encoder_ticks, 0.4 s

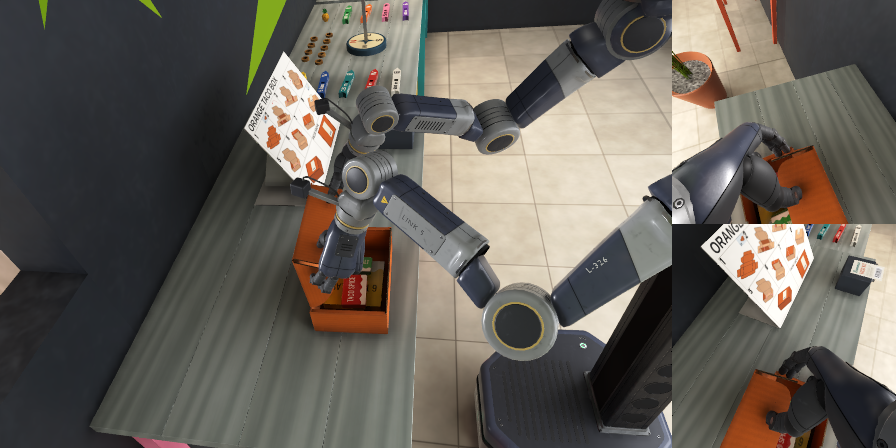R joints 1 47 -28 71 4 -97 126, 636 -96 210, 45 46 -76, 4 -87 -50, 56, tips 15 12 124, 24 81 126, 7 83 125, -10 41 63, -22 39 57. L joints 14 56 -54 72 23 -94 139, 635 100 210, 45 -46 -76, -3 -86 50, 50, tips 15 -13 125, 23 -77 125, 7 -79 125, -10 -41 62, -21 -40 56. Torso joints 661. Base. Camera 453 648 874, 17 -69 -70, -98 -12 -12
2062,2585,1725,2861,2090,949,3486,56,15,12,124,24,81,126,7,83,125,-10,41,63,-22,39,57,2211,2681,1428,2867,2314,983,3632,50,15,-13,125,23,-77,125,7,-79,125,-10,-41,62,-21,-40,56,661,0,0,2048

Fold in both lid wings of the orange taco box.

2139,2541,1626,2986,2015,1028,3324,56,15,11,124,24,83,126,7,83,125,-10,41,64,-21,40,59,2300,2680,1318,2988,2231,1056,3497,50,15,-11,124,23,-78,125,7,-78,125,-10,-40,64,-21,-39,58,661,0,0,2048
